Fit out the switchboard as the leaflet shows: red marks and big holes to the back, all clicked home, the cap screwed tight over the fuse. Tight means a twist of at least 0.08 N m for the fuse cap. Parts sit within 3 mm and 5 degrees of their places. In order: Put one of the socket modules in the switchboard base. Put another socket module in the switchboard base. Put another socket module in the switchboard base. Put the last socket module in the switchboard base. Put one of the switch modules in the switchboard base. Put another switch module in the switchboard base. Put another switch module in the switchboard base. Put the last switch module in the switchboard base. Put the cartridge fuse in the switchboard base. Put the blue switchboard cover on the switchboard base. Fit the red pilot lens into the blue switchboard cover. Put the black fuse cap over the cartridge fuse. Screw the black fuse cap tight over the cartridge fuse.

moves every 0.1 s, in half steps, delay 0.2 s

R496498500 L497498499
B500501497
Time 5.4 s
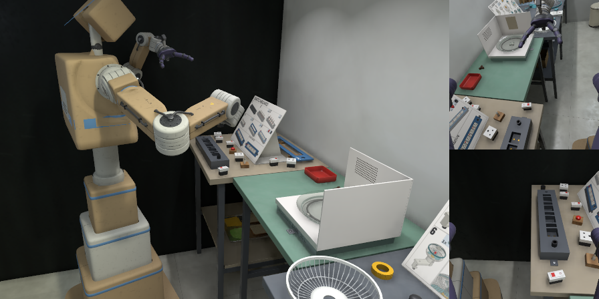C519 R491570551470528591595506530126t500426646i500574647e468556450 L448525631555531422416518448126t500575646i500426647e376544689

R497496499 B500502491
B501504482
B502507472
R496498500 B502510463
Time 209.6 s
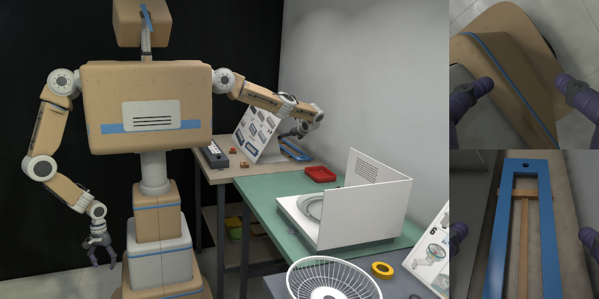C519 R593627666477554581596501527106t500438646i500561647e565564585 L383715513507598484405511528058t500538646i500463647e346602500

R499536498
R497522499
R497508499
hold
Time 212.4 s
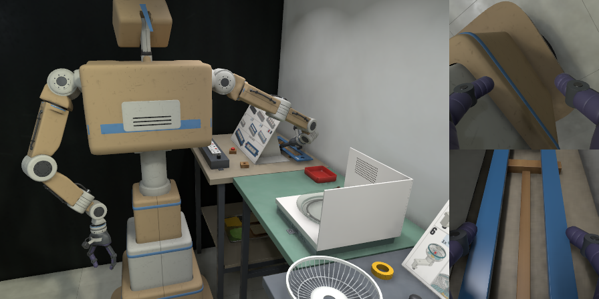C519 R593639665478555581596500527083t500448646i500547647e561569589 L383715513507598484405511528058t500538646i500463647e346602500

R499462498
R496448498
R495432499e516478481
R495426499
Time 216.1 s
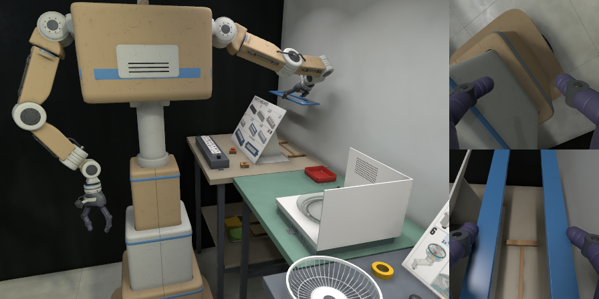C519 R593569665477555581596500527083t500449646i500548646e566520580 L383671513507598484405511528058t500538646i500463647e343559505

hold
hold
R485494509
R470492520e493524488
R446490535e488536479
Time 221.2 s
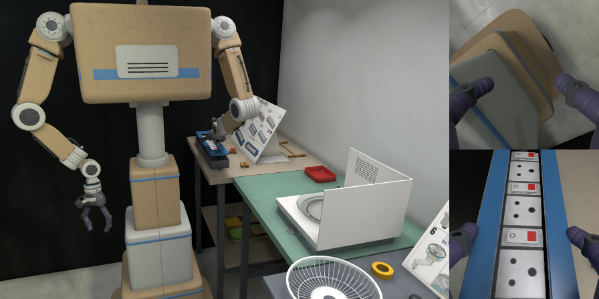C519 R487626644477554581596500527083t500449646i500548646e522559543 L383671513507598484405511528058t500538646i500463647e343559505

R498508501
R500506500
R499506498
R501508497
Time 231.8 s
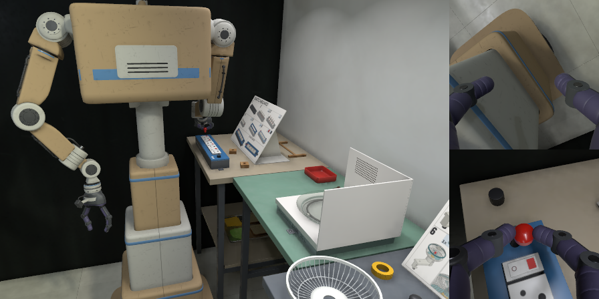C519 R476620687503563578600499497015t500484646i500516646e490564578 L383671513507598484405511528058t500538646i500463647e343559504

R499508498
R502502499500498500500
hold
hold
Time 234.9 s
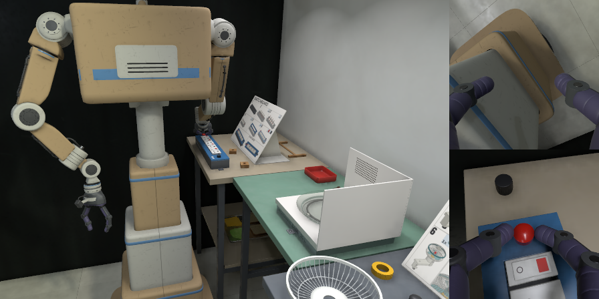C519 R474628688497563578600500503021t500481646i500518647e492563583 L383671513507598484405511528058t500538646i500463647e343559505

hold
R501496497
R501488497
R500482496
R500480493
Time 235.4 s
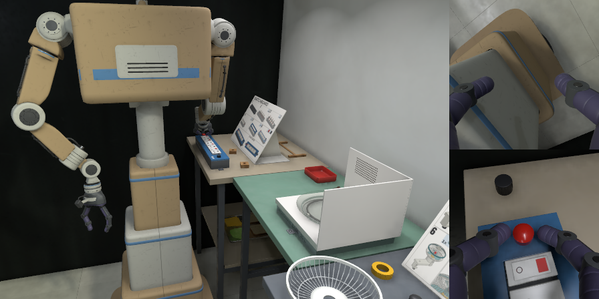C519 R474628688497563578600500503026t500479646i500521647e492563583 L383671513507598484405511528058t500538646i500463647e343559504

R500482493
hold
R501494497
hold
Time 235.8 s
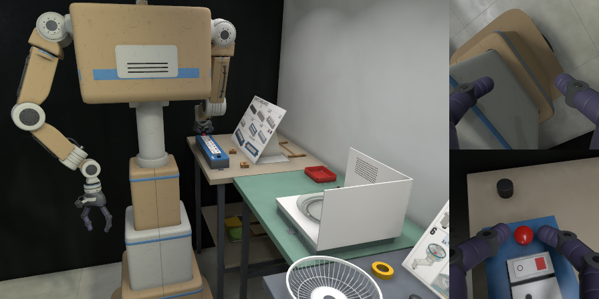C519 R474624687497563578600500503026t500479646i500521647e492564581 L383671513507598484405511528058t500538646i500463647e343559504

hold
Rt500506500i500494500
hold
Rt500506500
Rt500506500i500494500
Rt500506500i500494500
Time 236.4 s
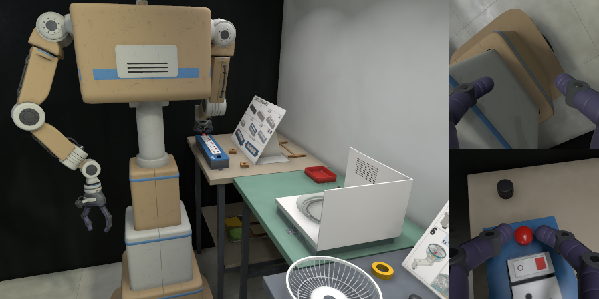C519 R474624687497563578600500503018t500483646i500517647e492564581 L383671513507598484405511528058t500538646i500463647e343559505

Rt500506500i500494500
Rt500506500i500494500
Rt500506500i500494500
Rt500502499i500497499
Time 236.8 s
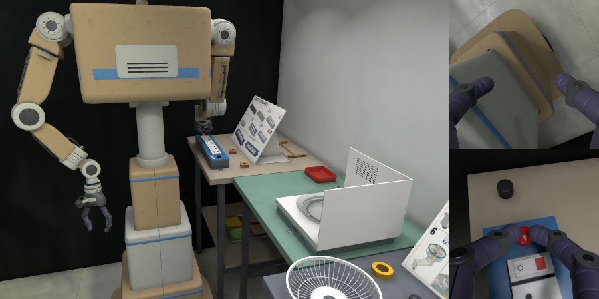C519 R474624687497563578600500503005t500490646i500511647e492564581 L383671513507598484405511528058t500538646i500463647e343559505

R502504499t500511495i500484492
R502510499t500516491i500476487
R502512499t500509496i500487494
R501512497t500503499i500495498
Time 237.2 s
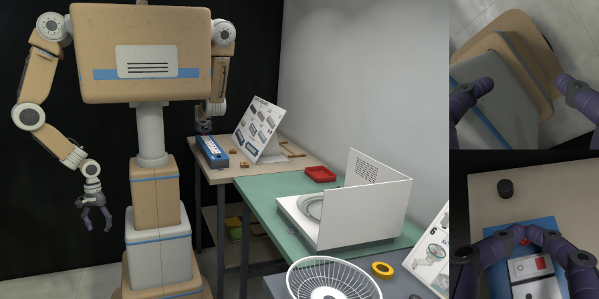C519 R474625687497563578600500503000t500494646i500507647e492564581 L383671513507598484405511528058t500538646i500463647e343559505

R501514497t500516492i500476487
Rt500528481i500460470
Rt500535473i500452457
Rt500534474i500452458
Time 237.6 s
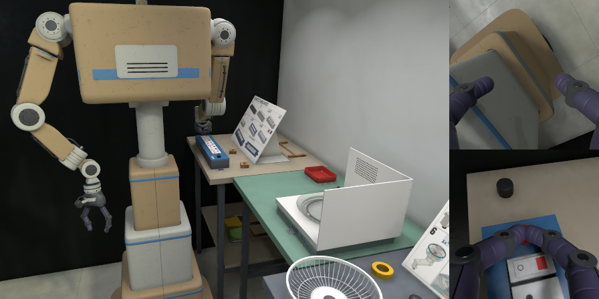C519 R474626687497562579600500503000t500495646i500506646e492564582 L383671513507598484405511528058t500538646i500463647e343559505

hold
hold
R501502495
R502488492
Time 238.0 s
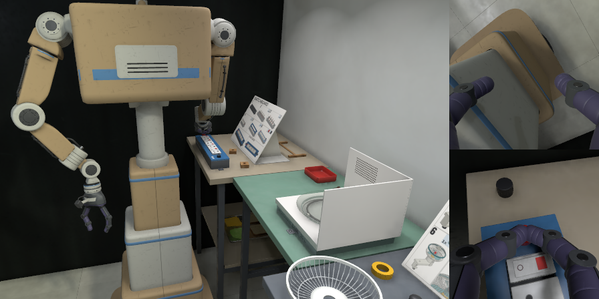C519 R474626687498562579600500503000t500497644i500506646e492564582 L383671513507598484405511528058t500538646i500463647e343559505

R504470484
R507454473500498500500
R511458444500494500500
R517470420500492500500e541508417
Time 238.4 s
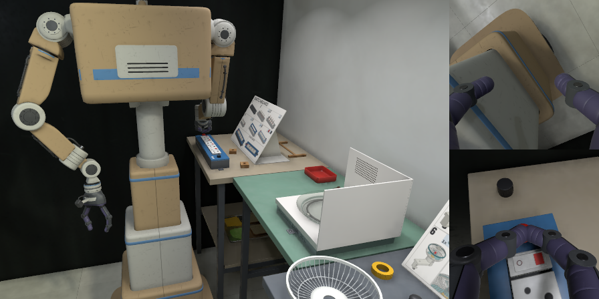C519 R475622685497563578600500503000t500497644i500506646e493564579 L383671513507598483405511528058t500538646i500463647e343559504

R521480403502490499500
R524488392502486499500
R522490389501486502500
R521490387501486502500t500528480i500458466
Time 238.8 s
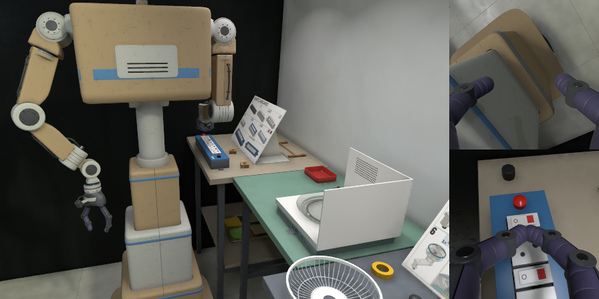C519 R478617668493563577600500510000t500497644i500506646e500566562 L383671513507598484405511528058t500538646i500463647e343559504

R520490390500486500500t500523485i500464475
R520492397500488500500t500517489i500472482e553460414
R517494420501490502500t500510493i500481489
R511496444502488496500t500504497i500490495
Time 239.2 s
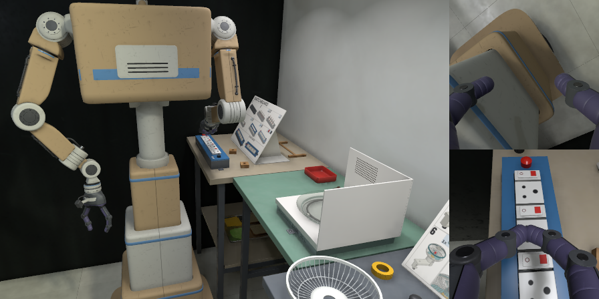C519 R482615645485563576598500519000t500497645i500506646e510561541 L383671513507598484405511528058t500538646i500463647e343559505

R507498473509468464500t500499499i500499499
R501498490515444432500t500499499
R500498500521430415500
R501498502522426412500
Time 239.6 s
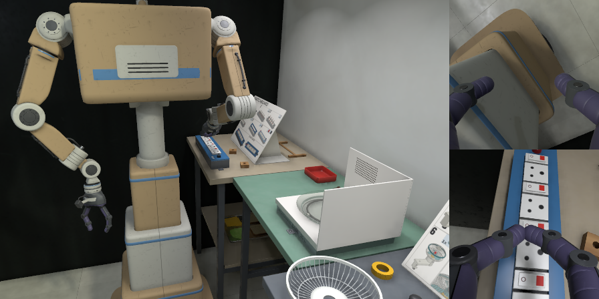C519 R484614635482563576592484535000t500493645i500507646e518555531 L383671513507598484405511528058t500538646i500463647e343559505

R501500502522426412500
R501500502521428410500t500496501i500502502
R501498502520430413500t500497501
R500498500521426410500t500497501
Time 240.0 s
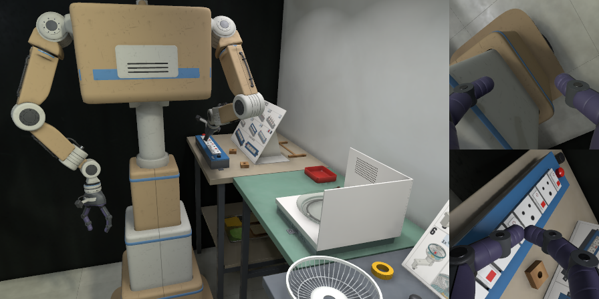C519 R484614635482562576537433564000t500492644i500507646e525554535 L383671513507598484405511528058t500538646i500463647e343559505

R500498500522426412500i500499500
R500498500520430413500t500500501
R500498500520430413500t500501501i500498500
R498498501521426410500t500504498i500490495
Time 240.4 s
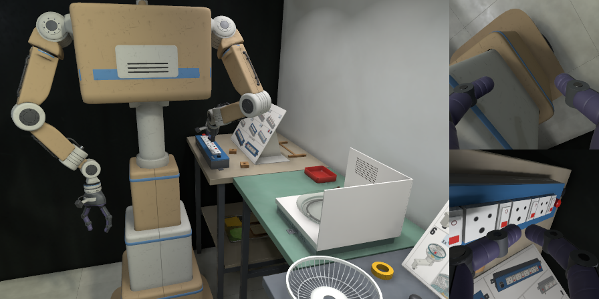C519 R484614635482562576457425551003t500489645i500508647e532554540 L383671513507598484405511528058t500538646i500463647e343559505

R500500500520428413500t500519489i500470480
R500498500517434420500t500530479i500457463
R500498500513456448500t500529479i500459463
Rt500523485i500466473
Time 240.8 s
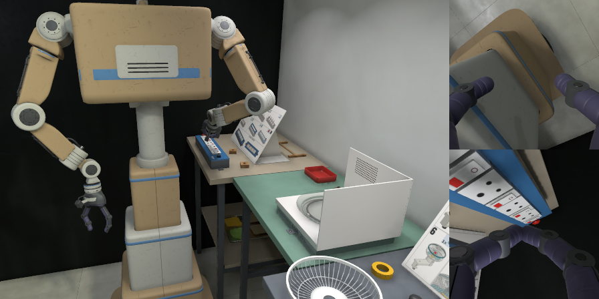C519 R484614635482563576406467505000t500492644i500503644e537553546 L383671513507598484405511528058t500538646i500463647e343559505

R499498498501498497500t500516490i500473481
Rt500510494i500481488
Rt500503497i500490494
Rt500497500i500500499
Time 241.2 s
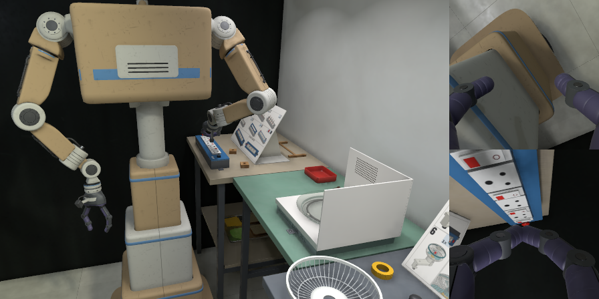C519 R484614635482563576402482491000t500492643i500503644e538552548 L383671513507598484405511528058t500538646i500463647e343559505

Rt500496501i500503502
R498498501t500497501i500503502
R497500502i500502501
Rt500513494i500481489
